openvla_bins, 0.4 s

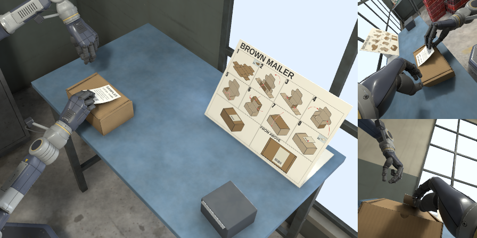R -303 -74 1333, 40 -39 83, 39 -75 -54, 0, tips 14 42 123, 23 52 125, 6 53 124, -10 43 56, -22 42 51. L -333 -216 1402, -2 65 76, -74 -52 42, 11, tips 15 -34 124, 24 -60 125, 7 -59 125, -10 -41 66, -21 -39 59. Base. Camera 1864, 0 -67 -75

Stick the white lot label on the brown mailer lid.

128 132 134 128 125 124 0 128 128 128 128 128 128 128 128 128 128 128 128 128 128 128 144 152 122 128 128 128 28 128 128 128 128 128 128 128 128 128 128 128 128 128 128 128 128 128 128
